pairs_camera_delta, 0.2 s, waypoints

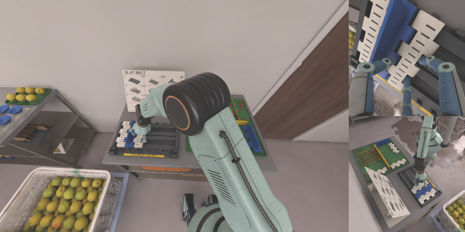R -212 120 725, -31 56 76, 95 22 23, 57, tips 0 -36 147, 32 18 146, -31 18 147. Base. Head 2 53. Camera 1498, 0 -61 -79

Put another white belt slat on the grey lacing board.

position x=-4 y=+0 z=+0 rotation rx=-0.1 ry=+0.0 rz=+0.0 grip=+1 thumb thumb_x=+0 thumb_y=+0 thumb_z=+0 index index_x=+0 index_y=-1 index_z=+0 middle middle_x=-1 middle_y=-1 middle_z=-1 | base forward=+0 left=+0 turn_left=+0.0
